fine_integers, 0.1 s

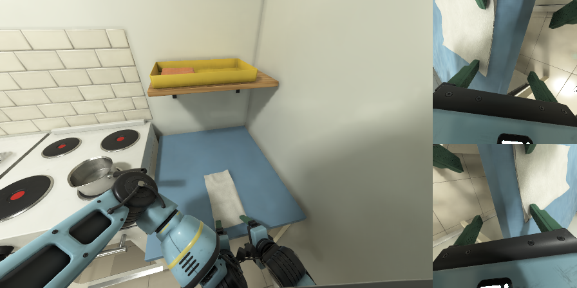R 358 -127 778, 65 26 -71, 71 13 69, 96. L 342 -30 777, 70 2 -72, -71 -13 -69, 98. Base. Head -3 40. Camera 154 -4 1401, 76 -4 -64, -5 -100 0
35753,-12726,77758,16031,20451,9164,9621,34161,-2955,77711,-19008,16553,-7537,9841,0,0,0,-482,7003

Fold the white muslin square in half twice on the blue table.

35692,-12789,77580,16062,20480,9124,9581,34156,-2959,77613,-19010,16552,-7535,9541,26,-11,3,-475,6999
